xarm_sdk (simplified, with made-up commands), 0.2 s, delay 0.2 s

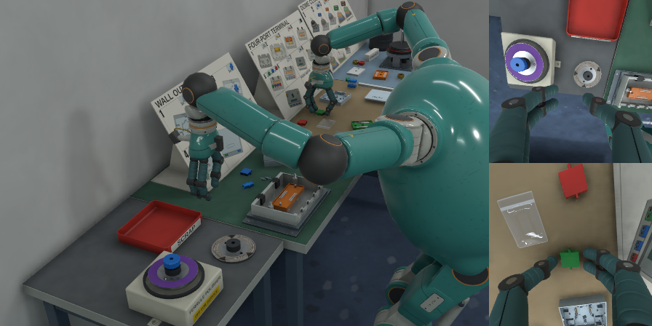R 463 -397 17, 1 -1 -100, 97 -25 1, 38, tips 0 -28 145, 12 27 146, -12 27 146. L 426 477 222, 0 0 -100, 0 -100 0, 36, tips 0 27 146, 12 -26 147, -12 -26 147. Base. Camera -175 1494 955, 39 -78 -50, -91 -42 -5
right.set_servo_cartesian([462.7, -396.8, 16.5, 179.6, 0.4, 75.6])
right.set_gripper_position(253)
right.move_thumb(0.0, -27.9, 145.2)
right.move_index(11.5, 26.6, 146.5)
right.move_middle(-11.5, 26.8, 146.4)
left.set_servo_cartesian([426.5, 477.4, 221.7, 180.0, 0.0, 0.0])
left.set_gripper_position(241)
left.move_thumb(0.0, 26.9, 145.8)
left.move_index(11.5, -25.9, 146.7)
left.move_middle(-11.5, -25.9, 146.7)
base.move(0.0, 0.0, 0.0)

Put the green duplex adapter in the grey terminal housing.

right.set_servo_cartesian([463.0, -396.7, 15.3, 179.6, 0.4, 75.6])
right.set_gripper_position(162)
right.move_thumb(0.0, -20.9, 145.4)
right.move_index(11.5, 19.5, 146.6)
right.move_middle(-11.5, 18.8, 146.4)
left.set_servo_cartesian([426.7, 477.2, 221.8, 180.0, 0.0, 0.0])
left.set_gripper_position(243)
left.move_thumb(0.0, 27.4, 146.0)
left.move_index(11.5, -25.9, 146.9)
left.move_middle(-11.5, -25.9, 146.9)
base.move(0.1, -0.1, 0.0)
